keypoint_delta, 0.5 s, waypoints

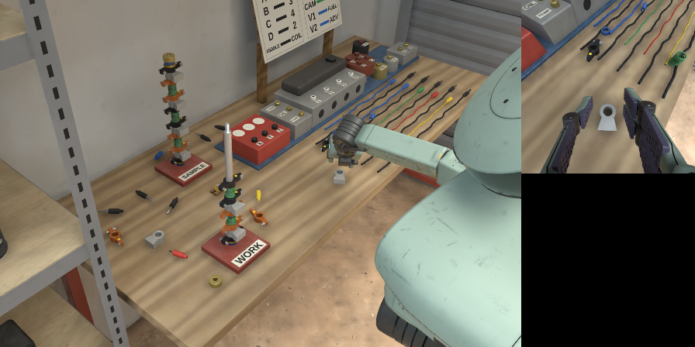R 233 883 1225, 6 77 64, 100 0 -10, 45. Base. Camera 1674, 0 61 79, 100 0 0

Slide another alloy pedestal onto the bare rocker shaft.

R499540499500499503500499503
